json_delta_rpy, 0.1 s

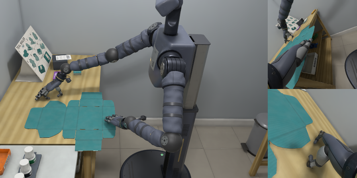R 715 -207 799, -2 -1 -100, 91 40 -2, 85, tips 15 16 107, 16 78 108, 4 155 100, -18 147 95, -38 123 85. L 300 85 776, 10 -18 -98, -44 87 -21, 28, tips 56 -104 74, 27 -144 97, 5 -150 106, -18 -145 97, -40 -123 86. Base. Camera 396 1326 1880, -11 -83 -54, -99 9 7

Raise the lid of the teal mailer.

{"right": {"middle": {"middle_x": 0.0, "middle_y": 2.0, "middle_z": -2.8}}, "left": {"position": {"x": -0.7, "y": -0.1, "z": -6.3}}}
